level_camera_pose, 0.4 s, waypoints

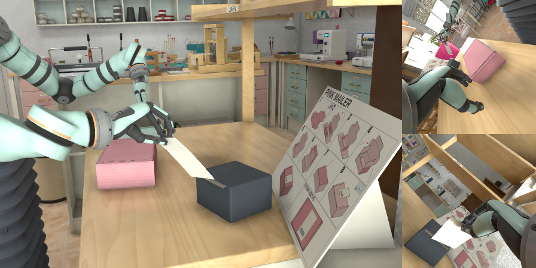R -71 184 671, 62 67 41, 56 -74 37, 0, tips 13 34 103, 18 40 105, 4 44 104. L -185 240 1182, 15 99 -6, -18 8 98, 50, tips 12 -8 104, 18 -70 106, 3 -70 106. Base. Camera 1142, -1 26 97, 100 3 0
R482546418562567541556426537000t500500500i500500500m500500500 L454560546515599494482508598050t500500500i500500500m500500500 B500500500

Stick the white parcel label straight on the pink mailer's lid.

R480546428566565537556424533000t504524488i497483491m500492496 L454560539524597497484507599050
